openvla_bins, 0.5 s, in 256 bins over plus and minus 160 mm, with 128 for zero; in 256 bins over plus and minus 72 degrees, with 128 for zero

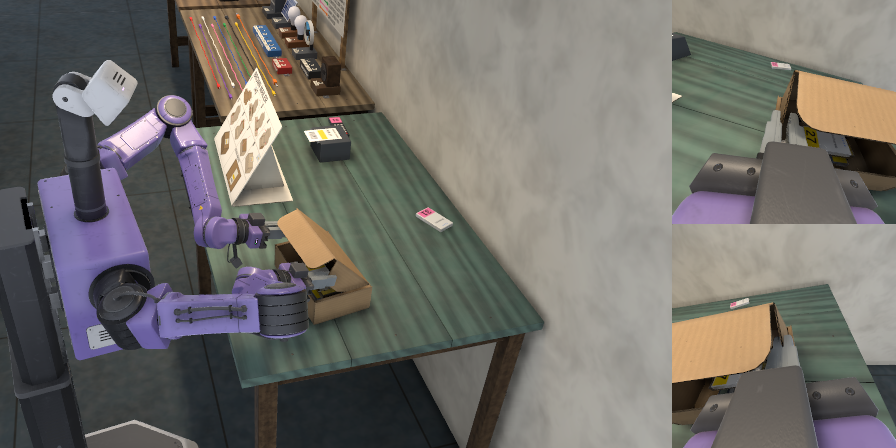R -16 134 1682, 84 -4 53, 46 57 -69, 2. L -132 15 1832, 84 -2 54, 46 55 -70, 12. Base. Camera 1229, 7 -81 -59

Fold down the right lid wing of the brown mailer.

128 128 128 128 128 128 1 138 89 149 98 105 167 0 128 128 128
